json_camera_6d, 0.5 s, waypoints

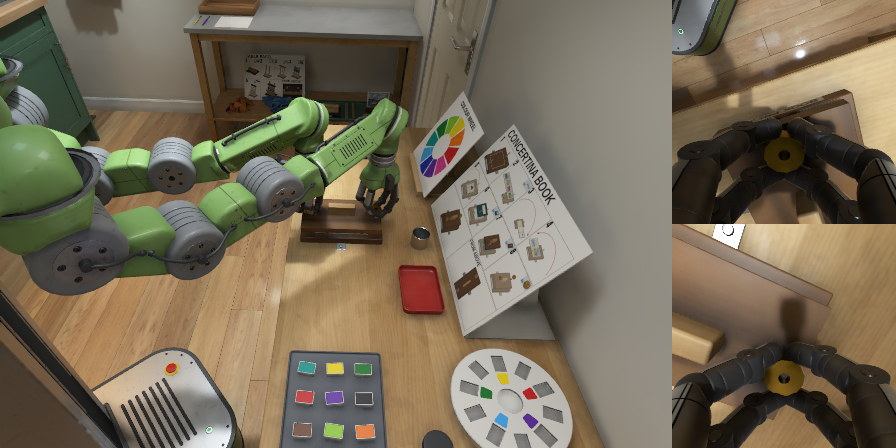R 103 -37 1045, -2 73 68, 91 -26 31, 2, tips 19 -8 145, 18 10 146, -18 5 145, -18 -4 145. L -70 -42 1045, -3 73 68, 36 -62 69, 3, tips 19 10 146, 18 -10 146, -18 -5 145, -18 7 146. Base. Camera 1539, 3 -73 -68
{"right": {"position": [0.103, -0.037, 1.045], "rotation": [-0.405, -0.631, 0.662, 0.914, -0.260, 0.311], "gripper": 0.002, "thumb": [0.019, -0.008, 0.145], "index": [0.018, 0.010, 0.146], "middle": [-0.018, 0.005, 0.145], "ring": [-0.018, -0.004, 0.145]}, "left": {"position": [-0.070, -0.042, 1.045], "rotation": [-0.931, -0.268, 0.248, 0.364, -0.625, 0.691], "gripper": 0.003, "thumb": [0.019, 0.010, 0.146], "index": [0.018, -0.010, 0.146], "middle": [-0.018, -0.005, 0.145], "ring": [-0.018, 0.007, 0.146]}, "base": [0.000, 0.000, 0.000]}

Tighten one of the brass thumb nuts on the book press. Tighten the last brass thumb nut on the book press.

{"right": {"position": [0.102, -0.037, 1.043], "rotation": [0.662, -0.499, 0.559, 0.749, 0.465, -0.472], "gripper": 0.000, "thumb": [0.018, -0.004, 0.142], "index": [0.018, -0.003, 0.141], "middle": [-0.018, -0.005, 0.140], "ring": [-0.018, 0.004, 0.141]}, "left": {"position": [-0.072, -0.043, 1.044], "rotation": [-0.090, -0.682, 0.726, 0.996, -0.042, 0.083], "gripper": 0.000, "thumb": [0.019, 0.002, 0.143], "index": [0.018, 0.004, 0.140], "middle": [-0.018, 0.005, 0.140], "ring": [-0.018, -0.005, 0.140]}, "base": [0.000, 0.000, 0.000]}
